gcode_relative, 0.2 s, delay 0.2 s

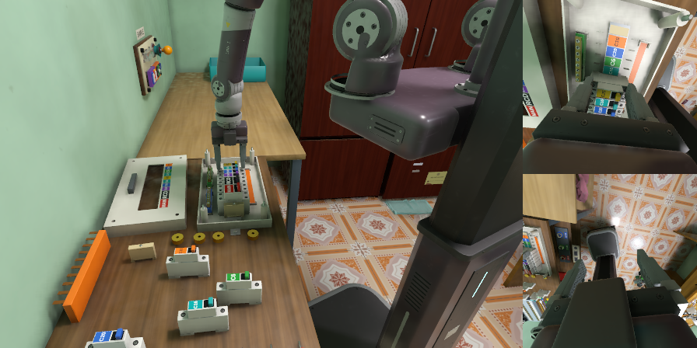R 388 -144 371, 0 0 -100, 0 -100 0, 94. L 344 348 73, 0 0 -100, -34 -94 1, 58. Base. Camera -372 629 502, 75 -40 -52, -46 -89 2

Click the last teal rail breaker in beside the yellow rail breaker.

T2 G91 G1 X-1.1 Y1.4 Z10.4
